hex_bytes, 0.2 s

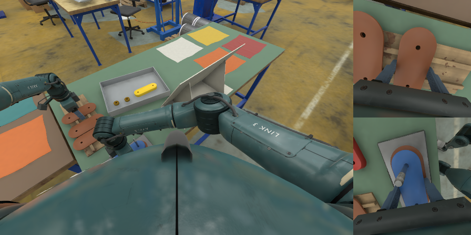R -201 546 195, 0 100 0, 67 0 -74, 56. L -509 561 423, 0 100 1, -67 0 74, 71. Base. Head 0 55. Camera 1422, 0 82 57, 100 0 0

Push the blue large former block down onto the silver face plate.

800800800800800800467800800800800800800722800800800800800
